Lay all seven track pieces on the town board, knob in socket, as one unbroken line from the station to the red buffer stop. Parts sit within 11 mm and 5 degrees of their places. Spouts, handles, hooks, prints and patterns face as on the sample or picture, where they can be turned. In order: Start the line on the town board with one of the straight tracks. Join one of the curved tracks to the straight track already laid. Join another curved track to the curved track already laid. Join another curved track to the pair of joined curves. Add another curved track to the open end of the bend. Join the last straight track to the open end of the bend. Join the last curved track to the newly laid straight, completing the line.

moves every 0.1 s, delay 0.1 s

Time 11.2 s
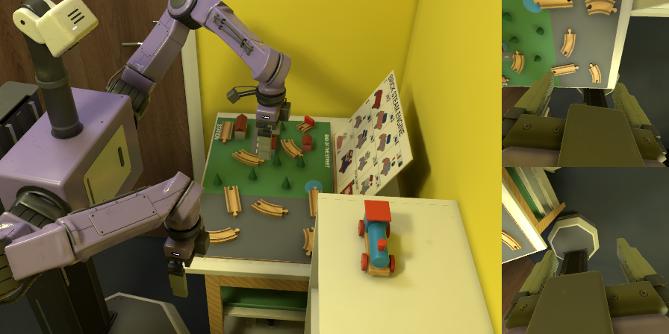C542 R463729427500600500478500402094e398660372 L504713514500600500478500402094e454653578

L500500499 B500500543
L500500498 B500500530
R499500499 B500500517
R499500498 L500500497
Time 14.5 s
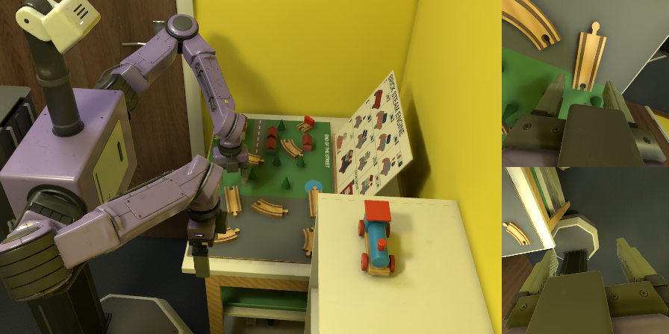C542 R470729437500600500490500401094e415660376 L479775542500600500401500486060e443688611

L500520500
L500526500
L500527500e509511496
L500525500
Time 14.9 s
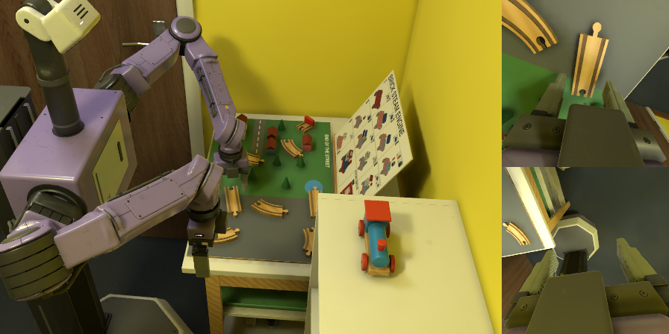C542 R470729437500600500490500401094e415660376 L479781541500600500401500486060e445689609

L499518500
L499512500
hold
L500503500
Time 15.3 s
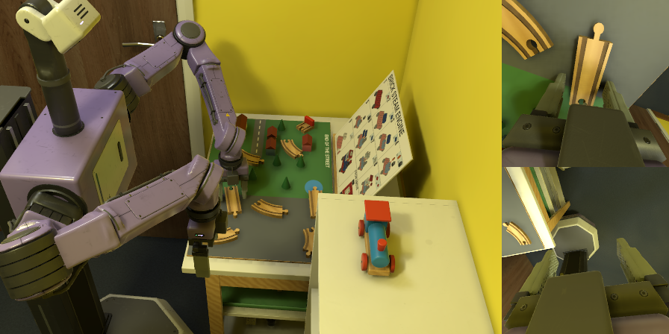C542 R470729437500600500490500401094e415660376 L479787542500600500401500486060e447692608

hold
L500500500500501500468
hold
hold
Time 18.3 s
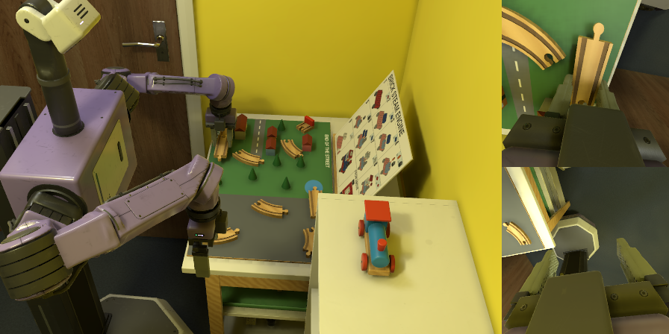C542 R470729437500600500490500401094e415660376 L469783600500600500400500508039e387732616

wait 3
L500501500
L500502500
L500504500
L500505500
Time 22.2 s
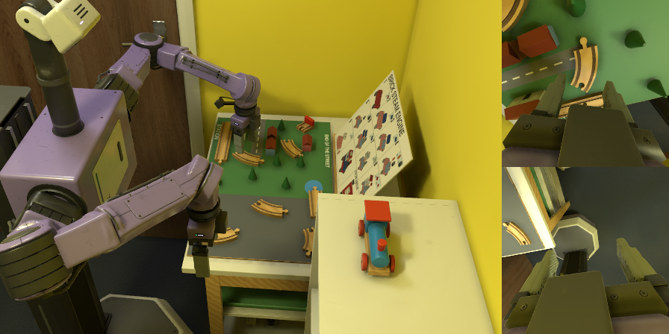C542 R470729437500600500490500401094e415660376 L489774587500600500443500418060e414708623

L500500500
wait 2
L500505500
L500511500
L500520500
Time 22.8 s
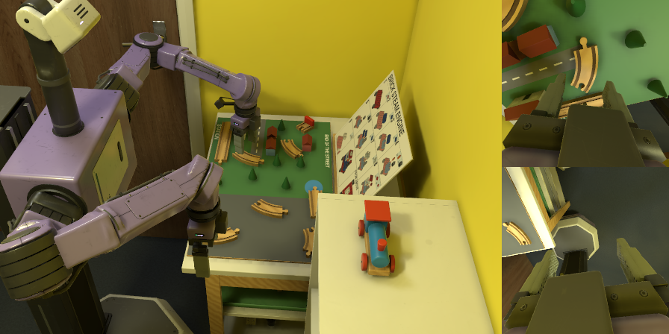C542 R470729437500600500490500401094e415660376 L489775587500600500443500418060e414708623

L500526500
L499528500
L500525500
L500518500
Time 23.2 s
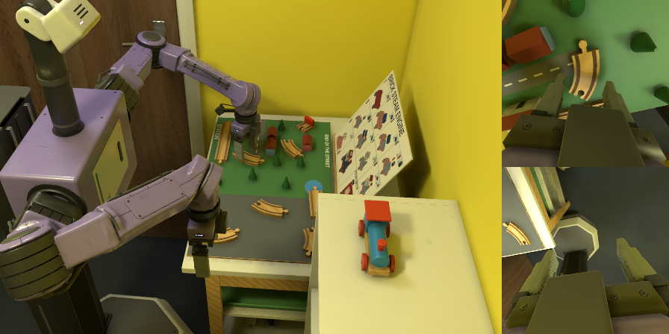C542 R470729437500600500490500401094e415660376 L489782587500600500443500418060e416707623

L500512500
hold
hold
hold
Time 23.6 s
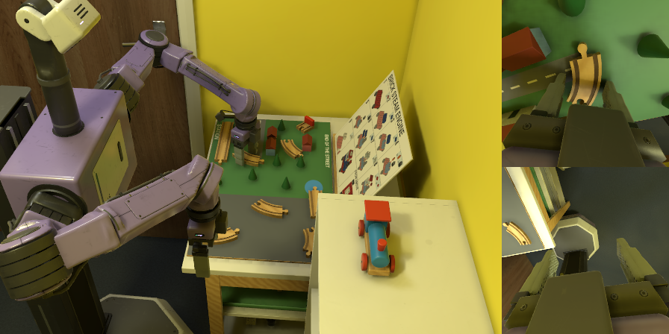C542 R470729437500600500490500401094e415660376 L489787587500600500443500418060e417706623

L500500500500500500468
hold
hold
hold
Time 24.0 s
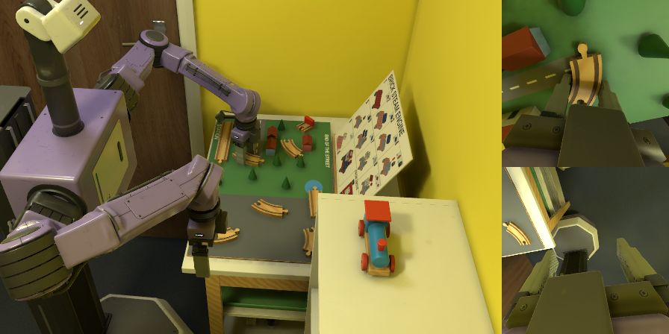C542 R470729437500600500490500401094e415660376 L489787587500600500443500418040e417706623

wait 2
L500495499
L500489499
L498476498500502500500
L493465496500506500500
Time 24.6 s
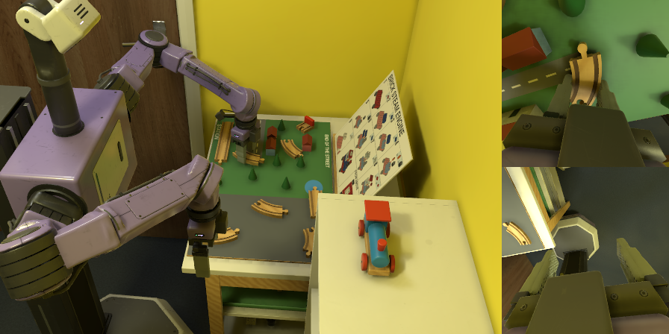C542 R470729437500600500490500401094e415660376 L489785587500600500443500418040e417706623

L483458489500517500500
L472459481500528500500
L460472473501539500500
L455488469501545500500
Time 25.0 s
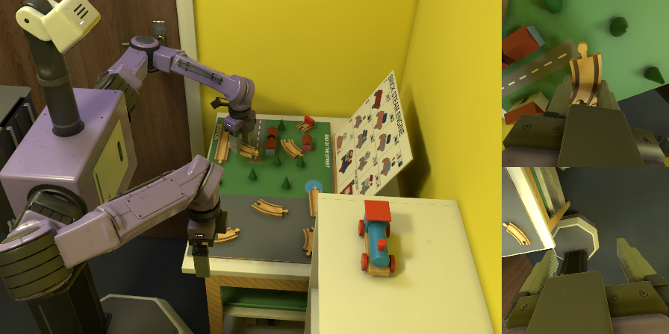C542 R470729437500600500490500401094e415660376 L483773583501600500429500430040e411711623

L458507472500542501500
L467521477500534501500e481519497
L479529486500522501500e488513498
L489530492
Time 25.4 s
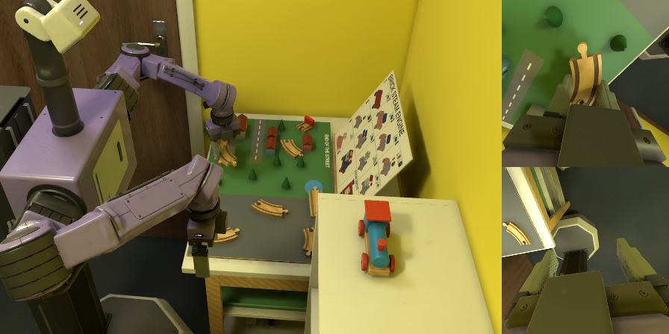C542 R470729437500600500490500401094e415660376 L471775575500600500406500466040e403717623

L495524497
L498516499
L499509499
hold
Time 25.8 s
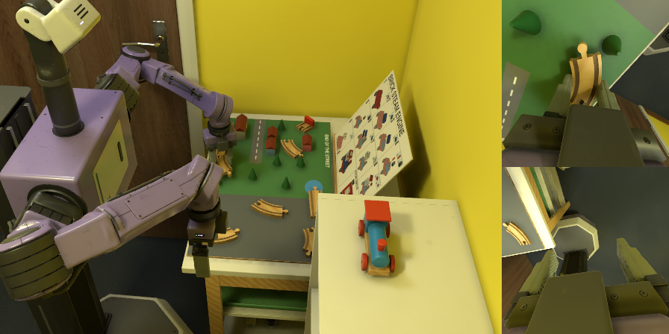C542 R470729437500600500490500401094e415660376 L469782574500600500404500472040e402719622

hold
L500500500
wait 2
L500500500
L500501500
L500503500
L500505500
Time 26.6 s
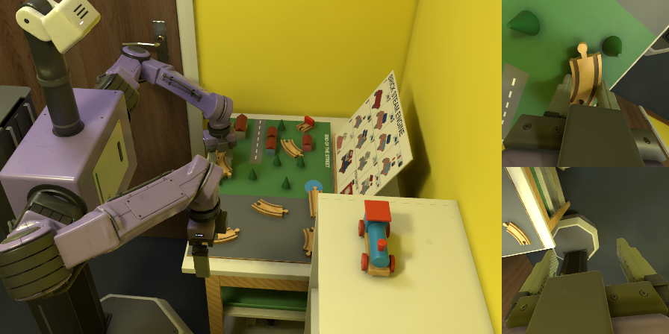C542 R470729437500600500490500401094e415660376 L469783573500600500404500472040e402719622

L500507500
L500507500
L500508501
L500508501
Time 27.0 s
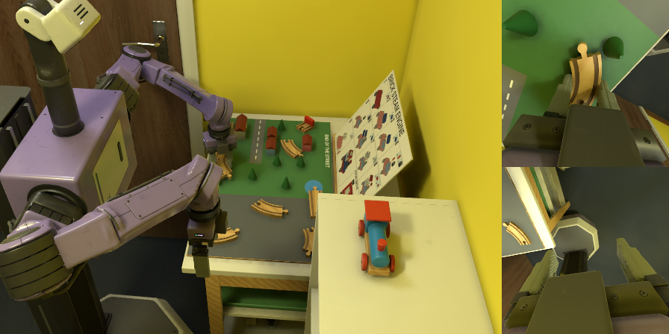C542 R470729437500600500490500401094e415660376 L469785573500600500404500472040e402718622

L500506501
hold
hold
L500501500
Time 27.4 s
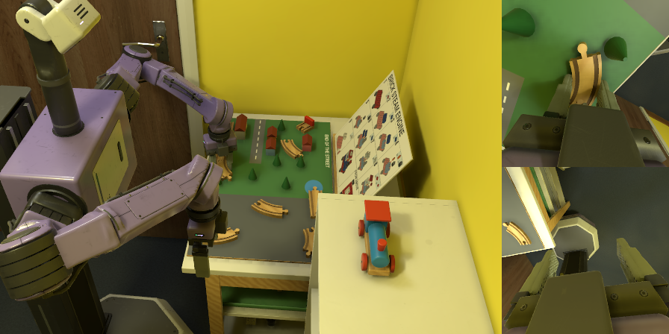C542 R470729437500600500490500401094e415660376 L469787574500600500404500472040e402718622

hold
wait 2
L500500500500500500512
hold
hold
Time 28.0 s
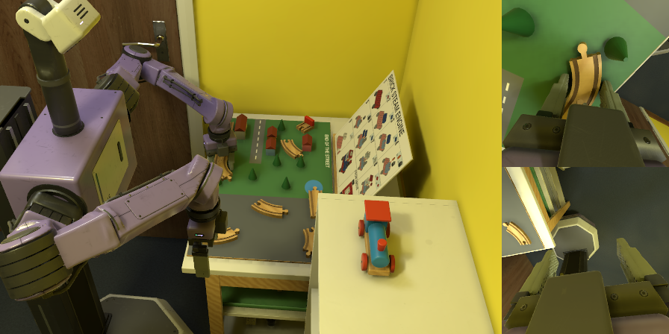C542 R470729437500600500490500401094e415660376 L469787574500600500404500472052e402718622

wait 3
L500495500
L500488500
L502475501
L507464503
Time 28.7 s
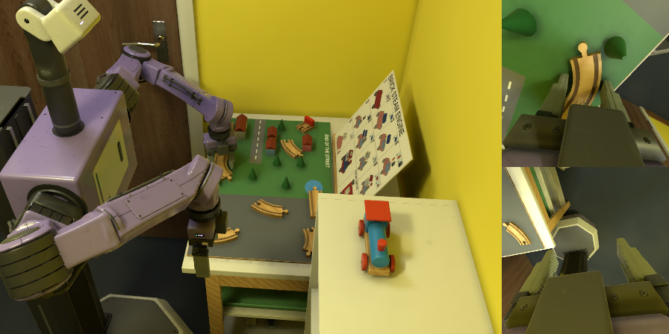C542 R470729437500600500490500401094e415660376 L469785574500600500404500472052e402719622

L519458510
L533459516500500500495
L548469524500499500500
L558481528500498500500
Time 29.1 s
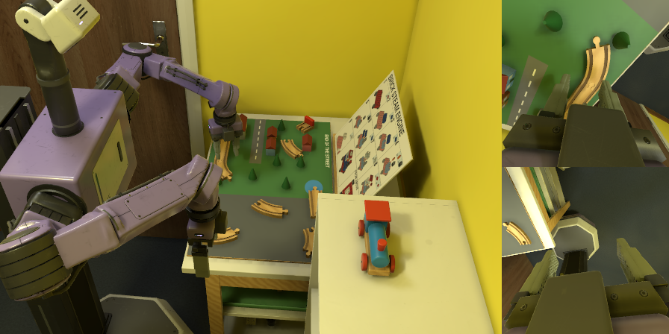C542 R470729437500600500490500401094e415660376 L476773577500600500404500472047e404716623

L565491532500497500500
L567496533500497499500
L569498534500497499500
L569499535500497499500
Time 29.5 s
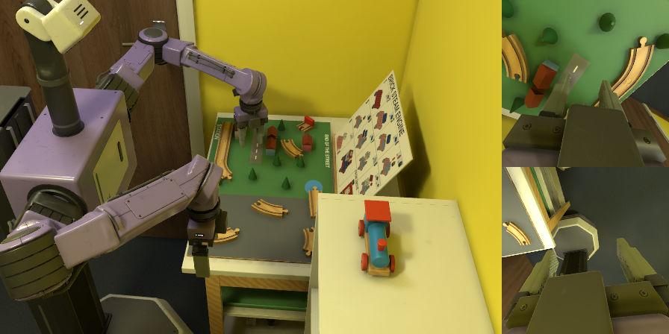C542 R470729437500600500490500401094e415660376 L495770587499600500405499469047e418704623

L568500534500497499500
L564502532
L554506526
L541509520501499498500
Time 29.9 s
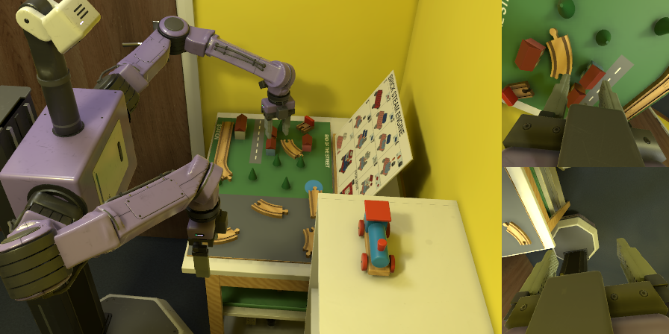C542 R470729437500600500490500401094e415660376 L516770597499600499406499467047e435692616

L525512513
L513513507
L505511503
L501507501
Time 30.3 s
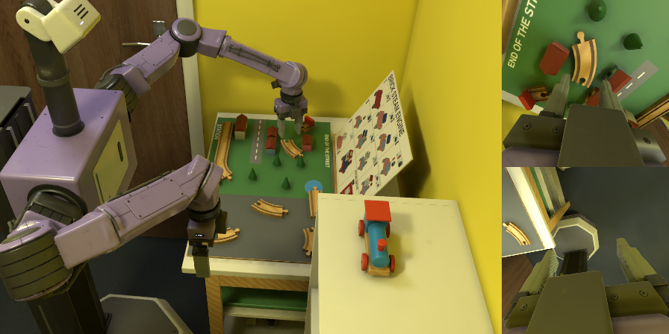C542 R470729437500600500490500401094e415660376 L524773601500600500406500466047e445691610

L500504501
hold
hold
hold
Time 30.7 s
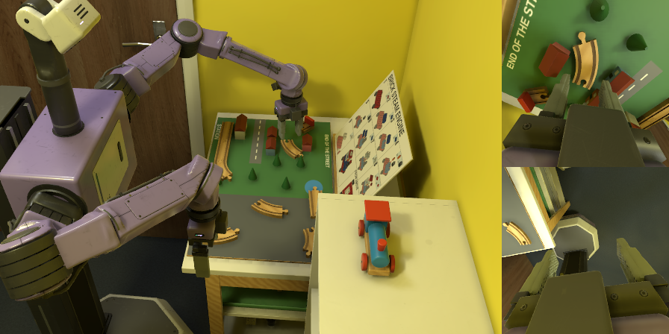C542 R470729437500600500490500401094e415660376 L524775601500600500406500466047e445691610

hold
L500505500
L500511500
L500520500
L500527500
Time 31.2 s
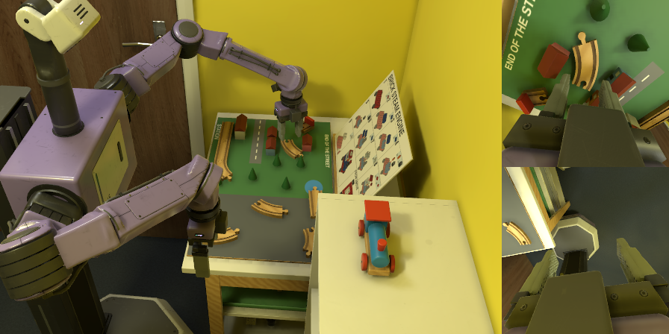C542 R470729437500600500490500401094e415660376 L524776601500600500406500466047e446692610

L499528500
L499525500
L500518500
L500512500
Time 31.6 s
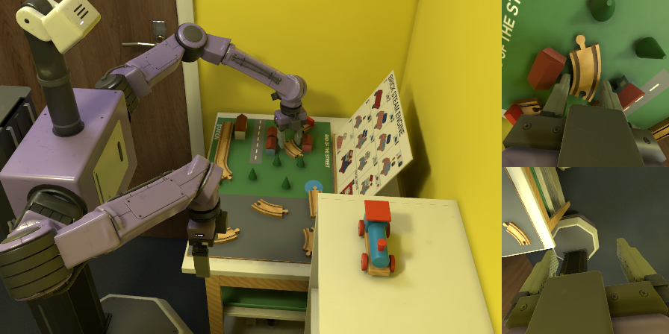C542 R470729437500600500490500401094e415660376 L524785601500600500406500466047e448694608

hold
hold
hold
L500500500500500500481
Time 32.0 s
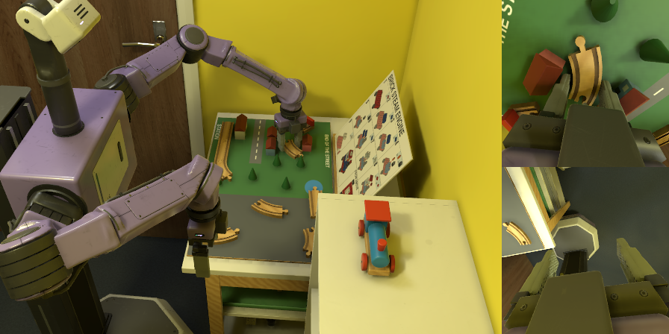C542 R470729437500600500490500401094e415660376 L524787601500600500406500466047e449695608

hold
L500500500
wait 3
L500496500
L499490500
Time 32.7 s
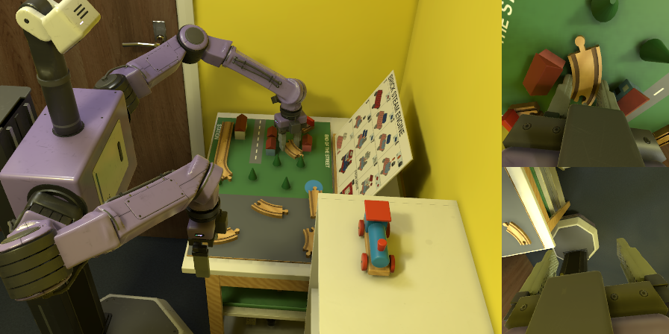C542 R470729437500600500490500401094e415660376 L524787601500600500406500466040e449695608

L497478498500499500500e490495507
L494468494
L485462484500496500500
L474463474500492501500
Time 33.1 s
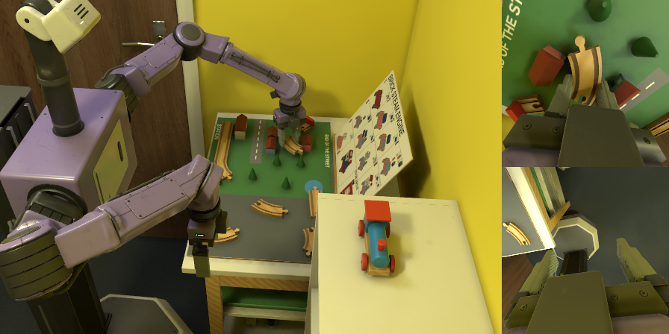C542 R470729437500600500490500401094e415660376 L523780601501600500406501465040e446694609

L462472463500487501500
L453483455500481501500
L448492449499476501500
L446497446499473500500e472510515
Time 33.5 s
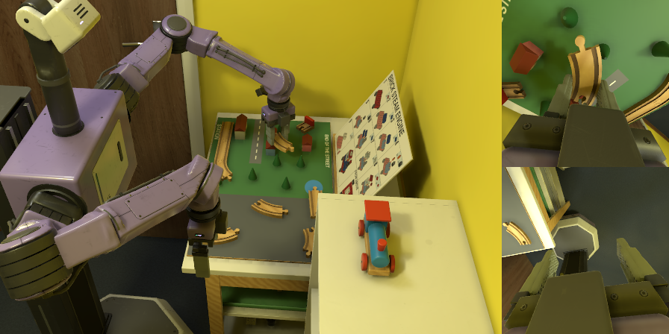C542 R470729437500600500490500401094e415660376 L512772589501600501412501452040e437690614

L445499446499471501500
L445501446499472501500
L446502447500474501500
L449506450500478501500
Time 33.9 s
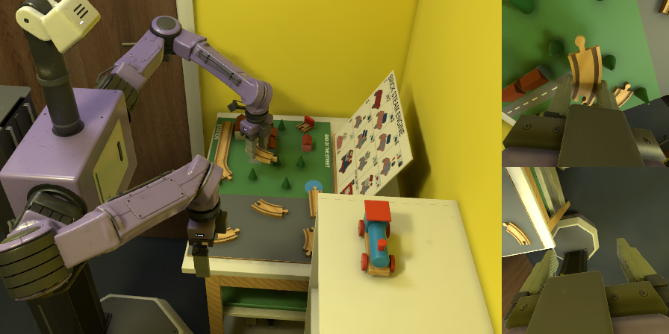C542 R470729437500600500490500401094e415660376 L495772573500600500431500428040e429693619

L457513458500484500500
L467521468499489500500
L479526481
L489526490
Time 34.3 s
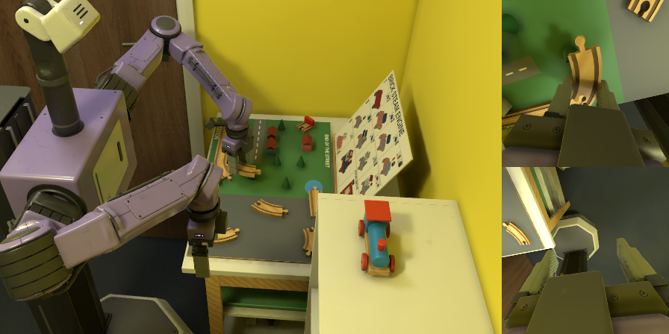C542 R470729437500600500490500401094e415660376 L482776560500600501444501417040e429693619

L495521496
L498514498
hold
L500503500
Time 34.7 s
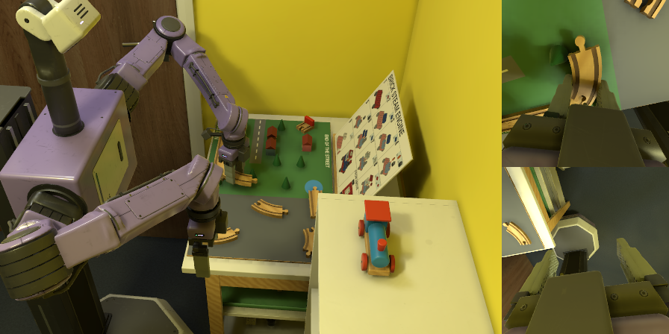C542 R470729437500600500490500401094e415660376 L481782558500600500446500416040e432693618

hold
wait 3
L500501500
L500502501
L500505501
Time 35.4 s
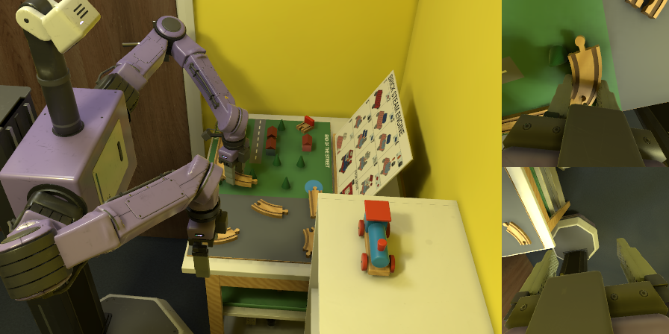C542 R470729437500600500490500401094e415660375 L481783558500600500446500416040e432693617

L500506500
L500507500
L500507500
L499508500
